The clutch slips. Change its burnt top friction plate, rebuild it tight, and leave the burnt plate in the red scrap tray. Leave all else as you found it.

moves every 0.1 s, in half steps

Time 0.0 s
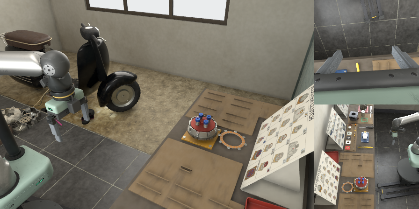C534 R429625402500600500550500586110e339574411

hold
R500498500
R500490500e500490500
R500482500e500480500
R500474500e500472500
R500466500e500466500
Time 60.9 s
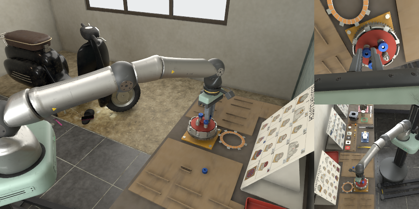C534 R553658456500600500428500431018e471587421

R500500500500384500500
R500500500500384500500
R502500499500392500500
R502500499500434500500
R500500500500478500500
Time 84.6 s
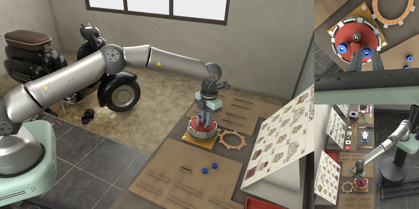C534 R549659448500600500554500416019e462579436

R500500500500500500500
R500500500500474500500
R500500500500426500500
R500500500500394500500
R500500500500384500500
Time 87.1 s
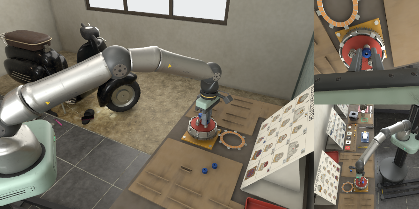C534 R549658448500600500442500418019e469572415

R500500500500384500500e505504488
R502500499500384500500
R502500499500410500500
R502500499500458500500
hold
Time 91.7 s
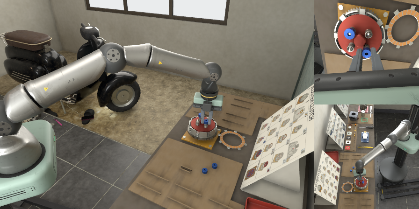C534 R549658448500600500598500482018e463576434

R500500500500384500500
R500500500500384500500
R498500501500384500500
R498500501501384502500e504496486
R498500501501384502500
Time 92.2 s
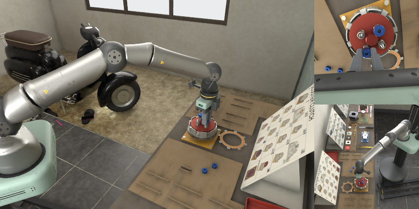C534 R549658448501600500559500581018e464574429

R498500501500384500500
R498500501500384500500
R497500499498384501500
R497500499498384501500
R499500498498384501500
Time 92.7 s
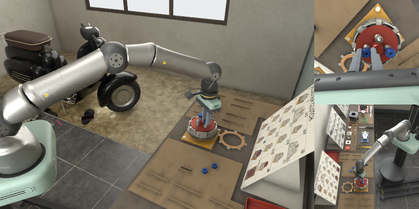C534 R549658448501600500462500593018e466572424

R499500498498384501500
R499500498500384500500
R499500498500384500500
R499500498498384501500
R499502498498384501500
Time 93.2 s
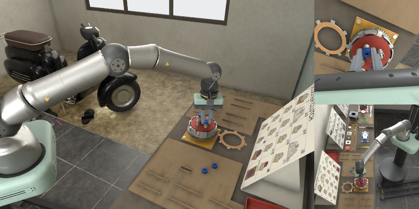C534 R549658448500600500400500495018e468572419

R499502498500384500500e505500488
R499500498500384500500
R499500498500384500500
R502500499500384500500
R502500499498384501500
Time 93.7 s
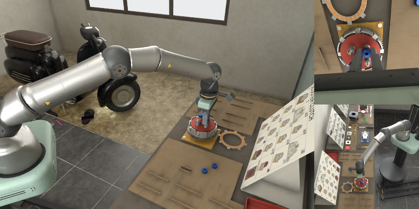C534 R549658448500600500462500408018e469572415

R502502499500392500500
R500502500500434500500
R500502500500478500500
hold
hold
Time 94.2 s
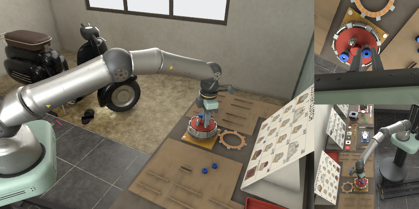C534 R549658448500600500513500401018e470573412

R500502500500500500510
hold
hold
hold
R500498500500508500500
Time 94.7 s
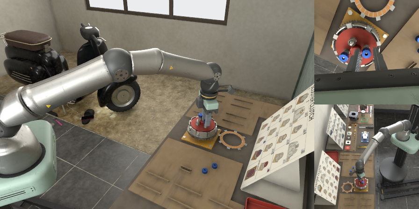C534 R549658448500600500512500401028e470573412

R500498500500550500500
R501500502500594500500
R501500502500614500500
R500500500500616500500
R500500500500616500500
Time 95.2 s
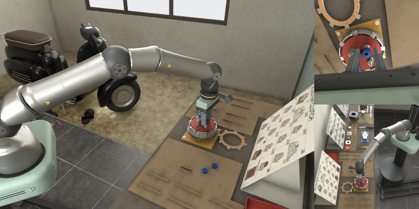C534 R549658448500600500428500431028e469573416

R500500500500616500500
R500500500500616500500
R499500498500616500500
R500500500500616500500
R500498500500616500500
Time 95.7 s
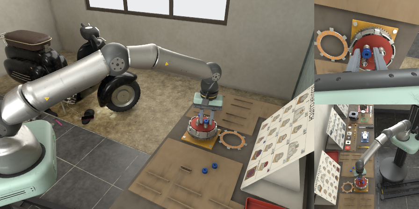C534 R549658448500600500407500536028e467572420

R500500500500616500500
R500500500500616500500
R500500500500616500500
R500500500501616502500e493508525
R500500500501616502500
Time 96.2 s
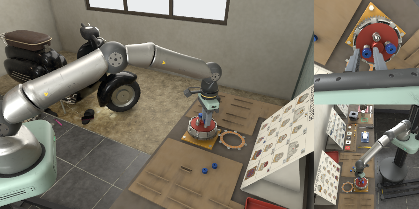C534 R549658448500600500492500600028e465573426

R500502500500616500500
R500500500500616500500
R500500500500616500500
R500500500500616500500
R500500500500614500500
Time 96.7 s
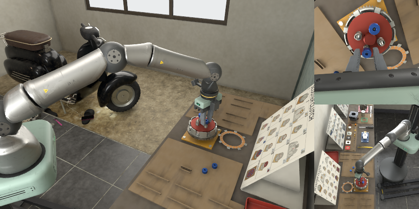C534 R549658448500600500586500550028e464575431

R500500500500616500500
R500502500500616500500
R500500500500616500500
R500500500500616500500
R500500500500616500500
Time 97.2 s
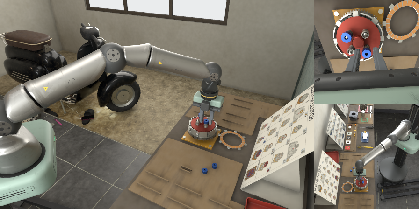C534 R549658448500600500588500453028e462577434

R500500500500608500500
R500500500500566500500
R500500500500522500472
R500500500
hold
hold
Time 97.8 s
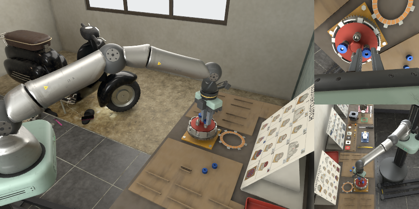C534 R549658448500600500553500415019e462578436

R500500500500490500500
R500500500500450500500
R500500500500406500500e501498495
R500500500500388500500
R500500500500384500500
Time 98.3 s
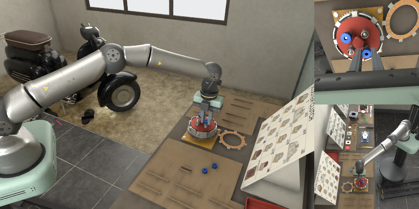C534 R549658448500600500592500461019e462577435

R500500500500384500500
R500500500500384500500
R500500500500384500500
R500500500500384500500
R500500500500384500500
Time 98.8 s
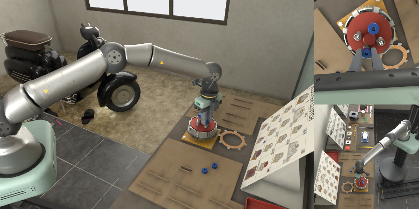C534 R549658448500600500575500566019e464575430

R500500500500384500500
R500500500500384500500
R500500500500384500500
R500500500500384500500
R500500500500384500500
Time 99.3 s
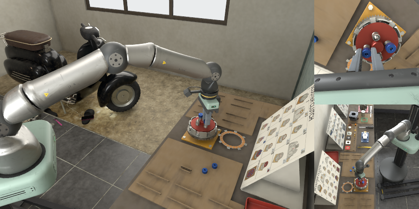C534 R549658448500600500484500599019e466573425

R499500498500384500500
R499500498500384500500e505496488
R499500498500384500500
R499500498500384500500
R499500498498384501500
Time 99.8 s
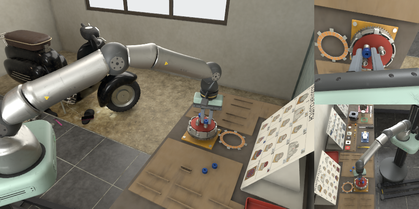C534 R549658448501600500401501516019e467572421

R499500498498384501500
R499500498500384500500
R499500498500384500500
R500500500498384501500
R500500500498384501500
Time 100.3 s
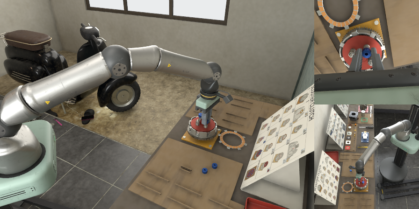C534 R549658448500600500442500418019e469572415

R500500500500384500500
R500500500500392500500
R500500500500434500500
R500500500500478500500
hold
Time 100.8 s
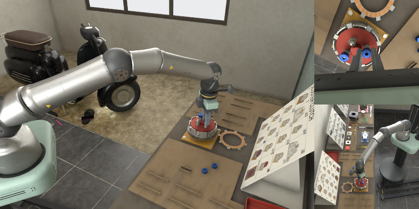C534 R549658448500600500513500401019e470573412

hold
R500500500500500500510
hold
hold
hold
R500500500500528500500
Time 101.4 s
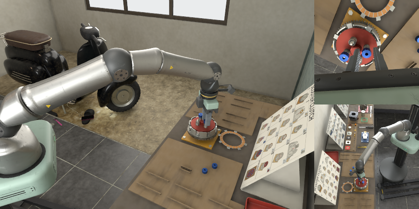C534 R549658448500600500513500401029e470573412

R500500500500576500500
R500500500500606500500
R500500500500614500500
R500500500500614500500
R500500500500616500500
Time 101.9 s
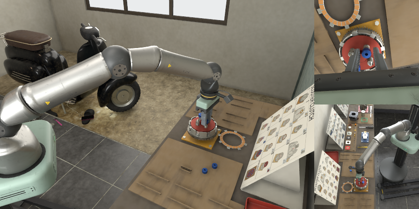C534 R549658448500600500428500431029e469572416

R500500500500616500500
R500500500500616500500
R500500500500616500500e492500526
R500498500500614500500
R498500501500614500500
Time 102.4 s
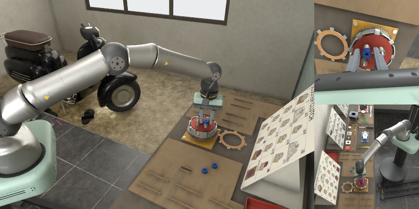C534 R549658448500600500406500535029e467572422

R500500500500616500500
R500500500500588500500
R500500500500542500500
R500500500500510500471
hold
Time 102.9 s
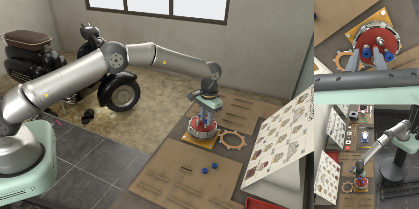C534 R549658448500600500445500584029e466572425

hold
hold
R500500500500472500500
R500500500500426500500
R500500500500394500500
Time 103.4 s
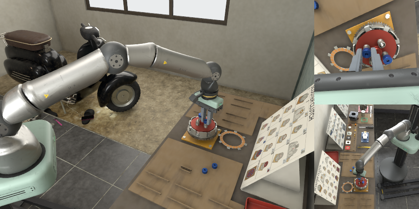C534 R549658448501600500425501566018e466572423

R500500500501386502500
R500500500500386500500
R500500500500384500500
R500500500500384500500
R500500500500384500500
